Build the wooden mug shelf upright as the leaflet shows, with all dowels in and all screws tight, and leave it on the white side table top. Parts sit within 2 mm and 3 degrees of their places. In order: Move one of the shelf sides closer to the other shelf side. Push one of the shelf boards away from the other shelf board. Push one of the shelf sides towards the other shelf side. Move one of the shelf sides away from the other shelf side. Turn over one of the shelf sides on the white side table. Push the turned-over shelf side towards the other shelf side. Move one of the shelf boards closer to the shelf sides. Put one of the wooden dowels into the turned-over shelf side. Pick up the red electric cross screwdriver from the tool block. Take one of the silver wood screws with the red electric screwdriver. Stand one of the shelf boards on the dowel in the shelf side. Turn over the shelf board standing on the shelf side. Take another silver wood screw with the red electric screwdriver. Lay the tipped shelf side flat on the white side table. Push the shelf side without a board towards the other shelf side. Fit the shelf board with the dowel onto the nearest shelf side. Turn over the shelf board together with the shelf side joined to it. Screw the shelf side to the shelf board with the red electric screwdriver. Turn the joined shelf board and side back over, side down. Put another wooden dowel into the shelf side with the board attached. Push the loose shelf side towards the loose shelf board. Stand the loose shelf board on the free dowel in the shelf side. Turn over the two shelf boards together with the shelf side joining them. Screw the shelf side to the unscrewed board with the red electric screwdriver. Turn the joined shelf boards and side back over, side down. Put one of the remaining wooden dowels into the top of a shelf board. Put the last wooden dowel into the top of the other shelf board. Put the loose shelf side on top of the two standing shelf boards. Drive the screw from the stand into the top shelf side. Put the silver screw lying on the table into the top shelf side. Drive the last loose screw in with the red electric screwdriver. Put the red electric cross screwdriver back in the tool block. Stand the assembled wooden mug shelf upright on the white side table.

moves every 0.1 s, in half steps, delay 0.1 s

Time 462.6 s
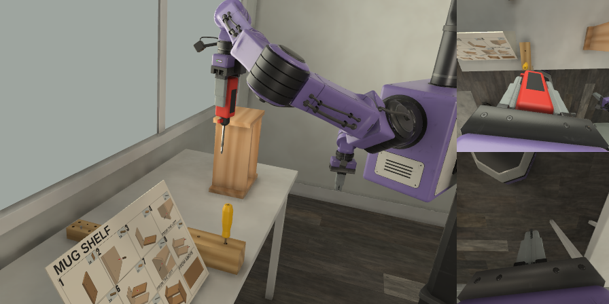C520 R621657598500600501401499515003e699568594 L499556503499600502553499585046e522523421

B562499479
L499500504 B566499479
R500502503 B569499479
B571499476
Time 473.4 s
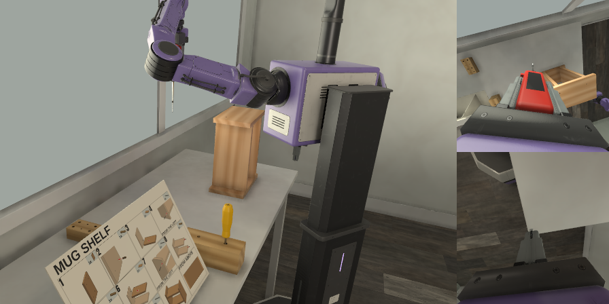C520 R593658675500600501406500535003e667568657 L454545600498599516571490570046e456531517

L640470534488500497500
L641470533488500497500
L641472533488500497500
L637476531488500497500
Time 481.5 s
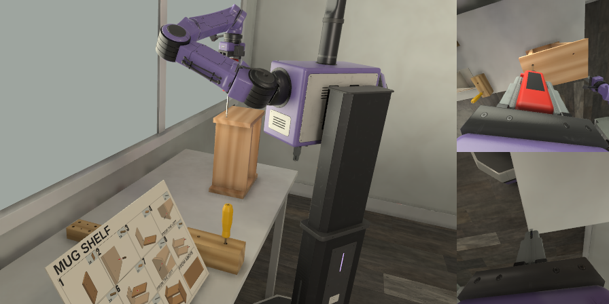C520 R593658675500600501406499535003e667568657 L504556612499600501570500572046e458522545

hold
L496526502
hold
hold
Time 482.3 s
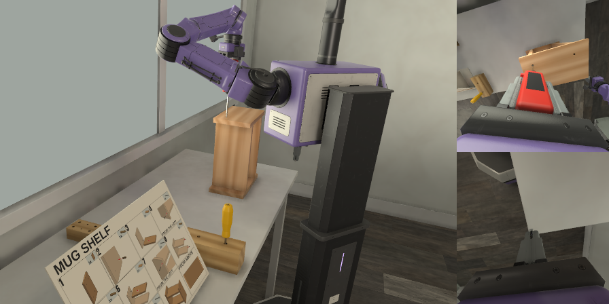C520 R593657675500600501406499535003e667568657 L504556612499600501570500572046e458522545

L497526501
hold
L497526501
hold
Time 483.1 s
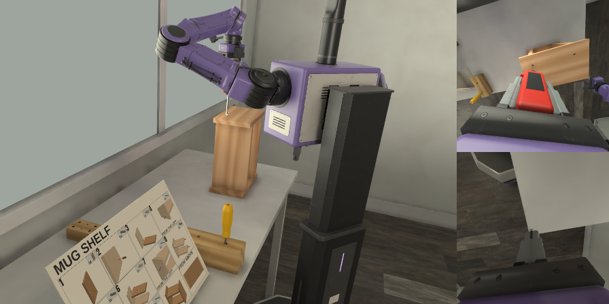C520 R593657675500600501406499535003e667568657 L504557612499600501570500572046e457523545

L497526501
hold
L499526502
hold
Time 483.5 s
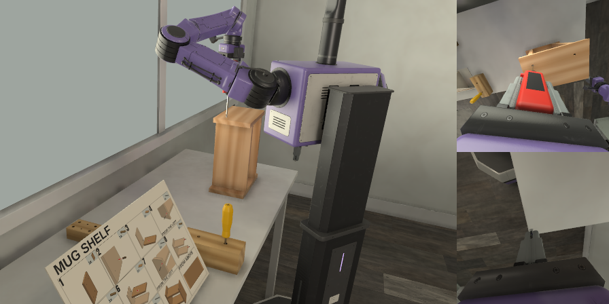C520 R593657675500600501406499535003e667568657 L504557612499600501569500572046e457523545

L499526502
L497528501
hold
hold
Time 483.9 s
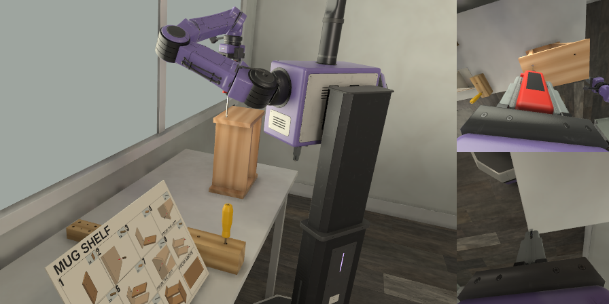C520 R593657675500600501406499535003e667568657 L504558612499600501569500572046e457523545

hold
hold
hold
L497526501
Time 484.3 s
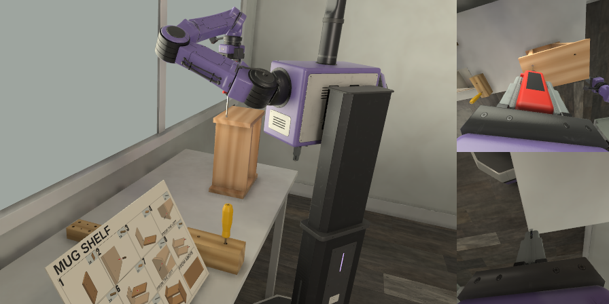C520 R593657675500600501406499535003e667568657 L504558612499600501570500572046e457523545

hold
L497526501
hold
L499526502
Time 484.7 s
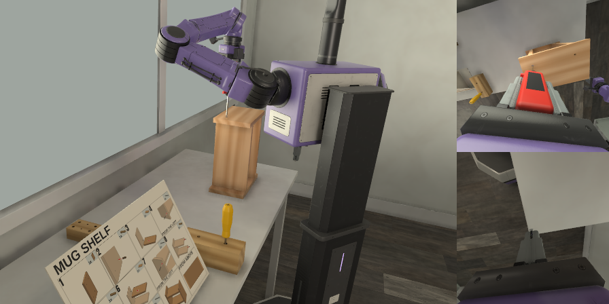C520 R593657675500600501406499535003e667568657 L504558612499600501569500572046e457523545

hold
L499528502
hold
hold
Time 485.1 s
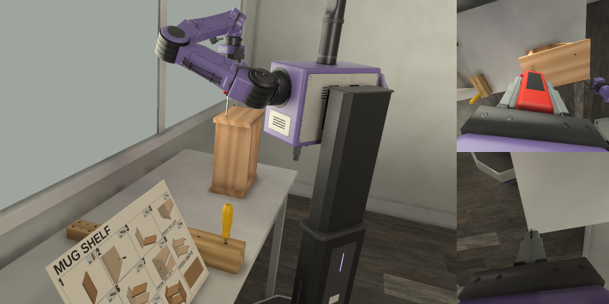C520 R593657675500600501406499535003e667568657 L504558612499600501569500572046e457523545

L496526502
hold
hold
L497526501
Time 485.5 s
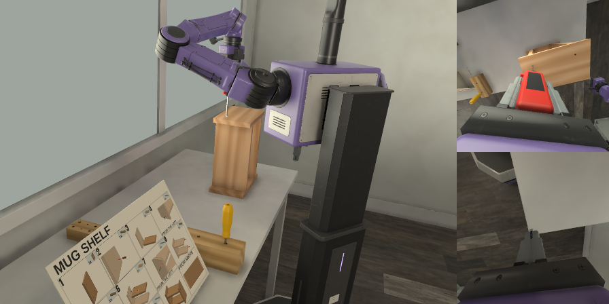C520 R593657675500600501406499535003e667568657 L504559612499600501569500572046e457523545

hold
L497526501
hold
L497528501
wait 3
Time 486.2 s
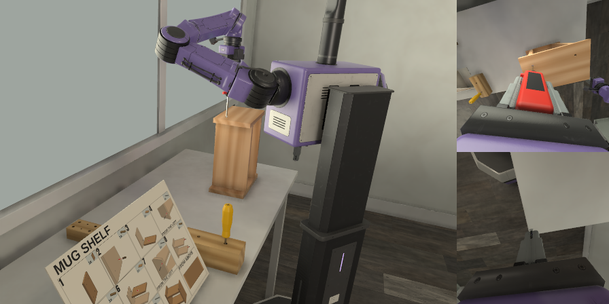C520 R593657675500600501406499535003e667568657 L504559612499600501569500572046e457523545

hold
R473462503485500503500 L497488501498504499500
R450424506468500507500 L501452498
R428388509457498510500 L510420483500500500500
R424376507452498511500 L526404462
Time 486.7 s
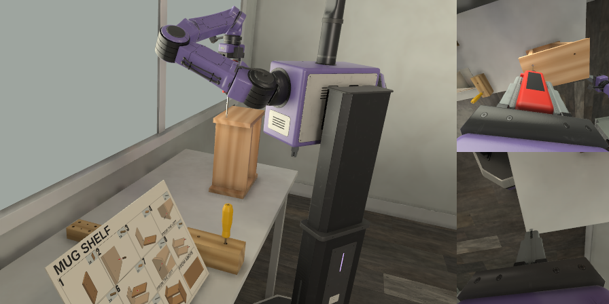C520 R589651675498600492406501535003e666567657 L504556612500600500570500571046e458523545

R424370504449498512500 L546412436
R425370503449498512500e436480530 L560428419
R423370502448498514500e433484528 L564442412
R419374500448498514500e428486525 L564448410
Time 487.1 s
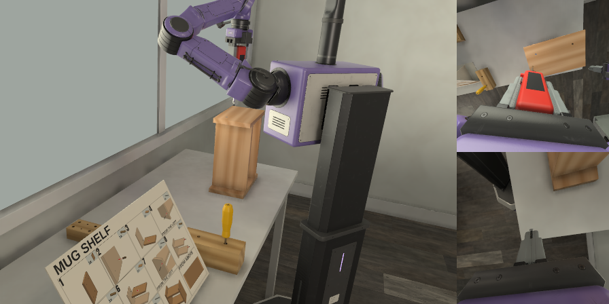C520 R577631676492593465406504533003e658563662 L511542603499600502570500572046e460516542

R419378497450500515500 L565450408
R416382493451500513500 L563452411
R416388486451500513500 L548466433
R414394478450500515500 L526480462
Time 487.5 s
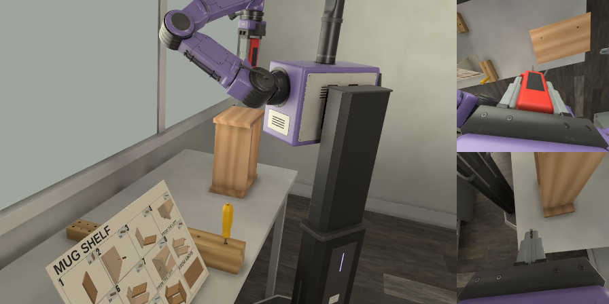C520 R564611676485579441405506531003e646560666 L521534589499600502569500572046e462512539

R410402471452500516500
R407410465452500516500
R405420457452502519500
R404426447452502519500
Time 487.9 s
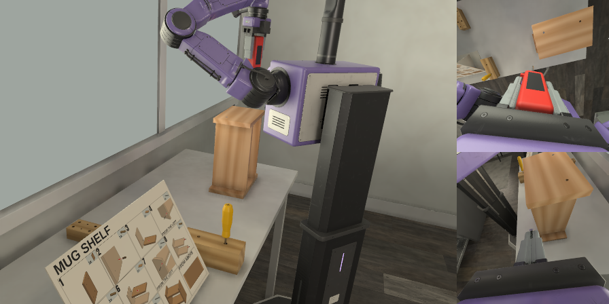C520 R549595672480559422405506529003e632559668 L523533586499600501569500572046e463511538

R401436436452502519500
R398442429452502519500
R395450426451504520500
R397456427454504520500
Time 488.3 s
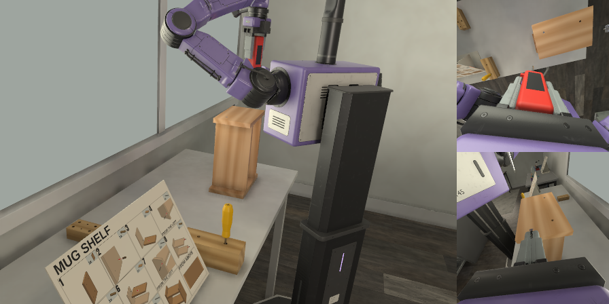C520 R533584662474534410404503529003e620562667 L523533585499600501569500572046e463511538

R404472431457506519500
R415490439460504516500
R442518457472504512500
R468536475
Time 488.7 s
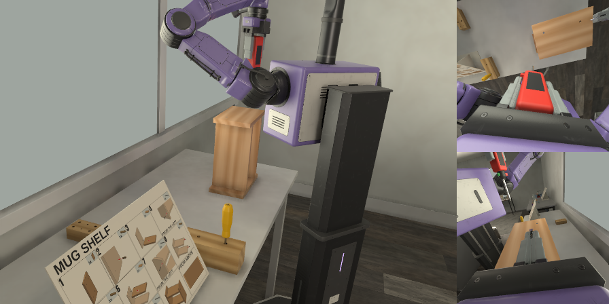C520 R518579651470509405405501530003e609569662 L523533586499600501569500572046e462511538

R487536490
hold
L503498499
R501504498
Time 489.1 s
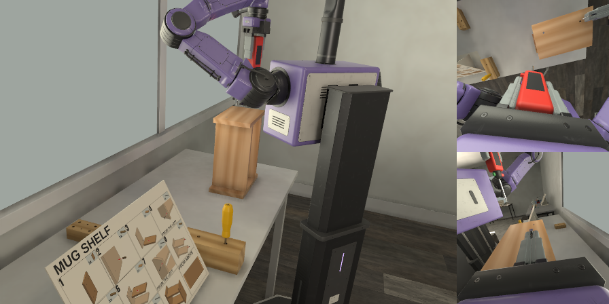C520 R515584649469505405405500531003e605573660 L523533586499600501569500572046e462511538

R501502498
hold
R503504499
R505510499
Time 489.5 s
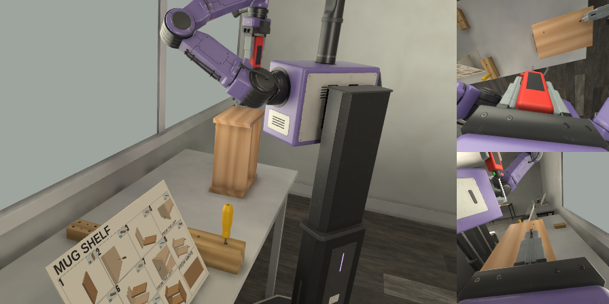C520 R515584649469505405405500531003e605573660 L523533585499600501569500572046e462511538

R505514499
R504516498
R503514499
R501510498
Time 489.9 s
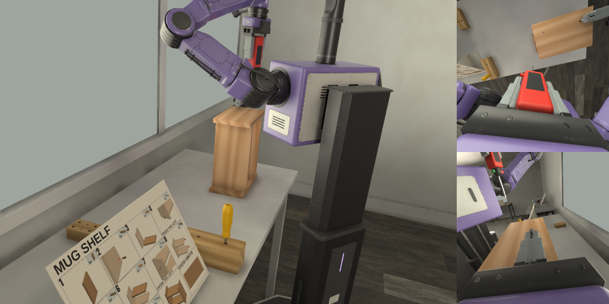C520 R516586649469505405405500531003e605574659 L523533585499600501569500572046e462511538

R500508500
R501506498
hold
hold
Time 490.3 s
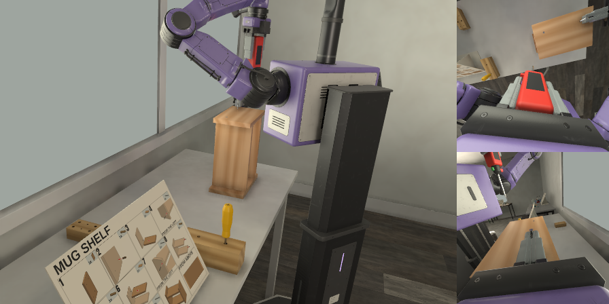C520 R516588649469505405405500531003e605575659 L523533585499600501569500572046e462511538

hold
R500502500
R502504501
R502508501
R502508501
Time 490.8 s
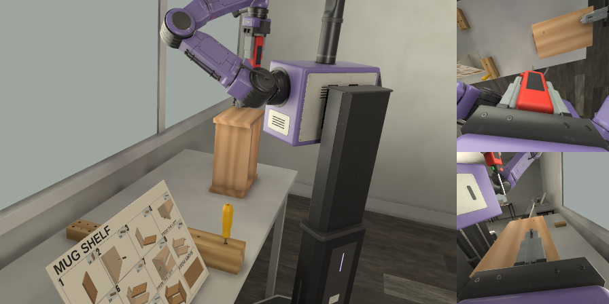C520 R516588649469505405405500531003e605575659 L523533585499600501569500572046e462511538

R500508500
R500508500
hold
hold
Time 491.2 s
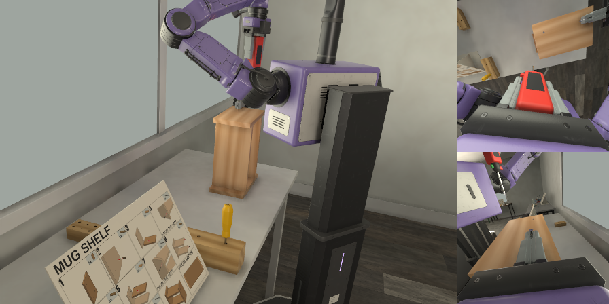C520 R516590649469505405405500531003e605575659 L523533585499600501569500572046e462511538

hold
hold
R500500500500500500521
hold
hold
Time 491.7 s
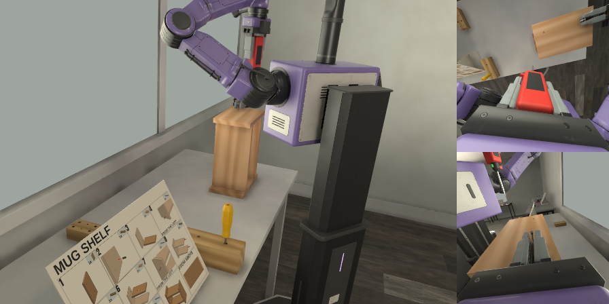C520 R516590649469505405405500531024e605575659 L523533585499600501569500572046e462511538

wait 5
R516496537 L496504544
R534494573504500498500 L491508587
R560486592513502494500 L486514624
R581480591524502491500 L485516642
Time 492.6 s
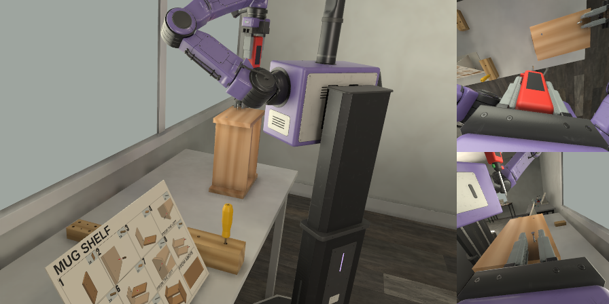C520 R518590653469505405405500531024e604573659 L522533590499600501569500572046e463510541

R599472580535502488500 L486518644
R610468570540502486500 L488516641500500500500e531496587
R614468563542502483500 L487516638
R612468562542502483500 L485516639
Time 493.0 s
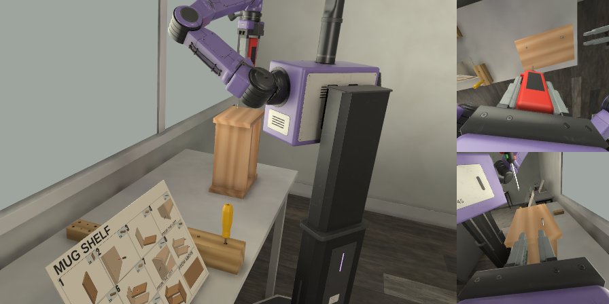C520 R532586667468522408405501533024e614566665 L520536613500600500569500572046e467508554

R611468564542502483500 L483518638
R612468567542502483500 L484522636
R613468568542502483500 L486526624
R614466566542502483500 L488532604
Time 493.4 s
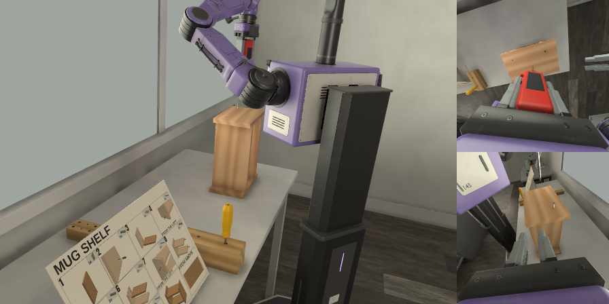C520 R550581677470546416406502535024e630556669 L518539635500600499569501572046e474508568

R614466566543502481500 L491542571
R607466562541502482500 L495548541
R578476545530500487500 L497538517
R543486525
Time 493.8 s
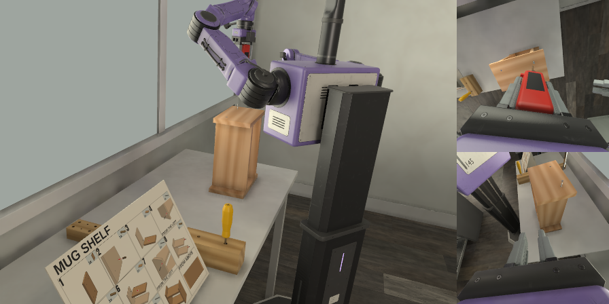C520 R568576688474566430407502537024e642546668 L516545649499600500569500572046e479511576

hold
hold
hold
hold
